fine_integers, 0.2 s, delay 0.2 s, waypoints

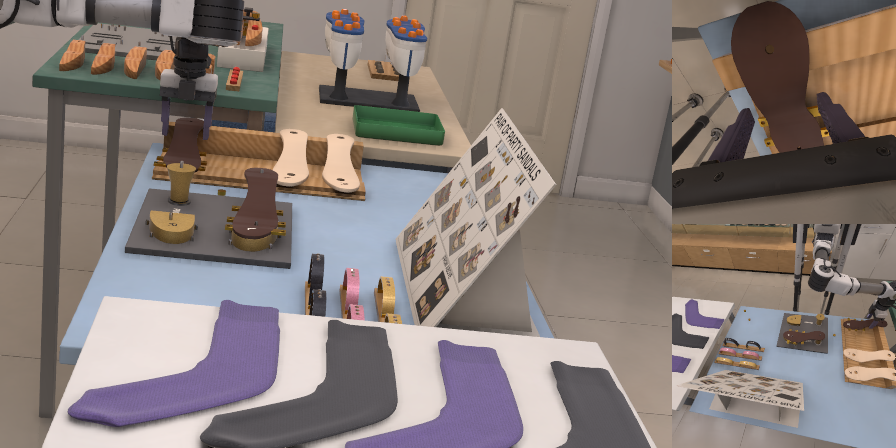R 541 336 61, 0 0 -100, 100 -2 0, 73. Base. Camera 703 -1860 687, 7 94 -34, 99 -3 12
54122,33602,6126,-22475,-21938,-67,7254,0,0,0

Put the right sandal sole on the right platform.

54113,33684,4829,-22453,-21947,-92,3999,-34,-33,-3
